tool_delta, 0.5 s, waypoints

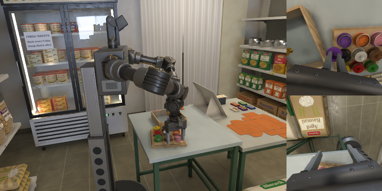R 146 609 1029, 0 100 0, -93 0 -37, 80. L 171 675 1468, -1 100 0, -26 0 -96, 15. Camera 786, -2 31 95, 100 5 0

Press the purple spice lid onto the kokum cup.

R500500500500500500500 L539534517500501500485
